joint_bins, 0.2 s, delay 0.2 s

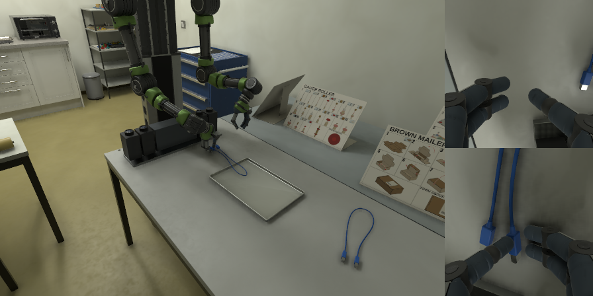R joints -25 8 66 59 -76 79, 410 80 743, -9 28 -96, 31 -90 -30, 12, tips 0 -15 144, 12 14 146, -12 14 146. L joints 19 -5 101 39 -109 76, 409 265 831, 0 0 -100, -5 -100 0, 21, tips 0 19 145, 12 -18 146, -12 -18 146. Torso joints 690. Base. Camera 1483 -526 1479, -73 46 -51, 52 85 3

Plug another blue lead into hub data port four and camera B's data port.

126 129 126 127 130 129 35 128 128 128 128 128 128 128 128 128 128 128 128 128 128 128 43 128 128 128 128 128 128 128 128 128 128 128 128 128
